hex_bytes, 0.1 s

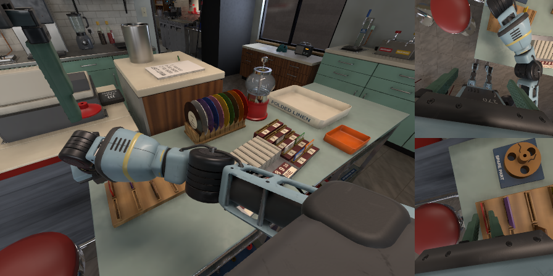R -339 471 382, -21 92 34, 85 0 52, 22. L -192 88 130, 0 100 0, 85 0 53, 110. Base. Head -32 38. Camera 554, 0 62 79, 100 0 0

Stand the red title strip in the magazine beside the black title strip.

7F67FD817800800800CD7800800800800800800000800800800800800
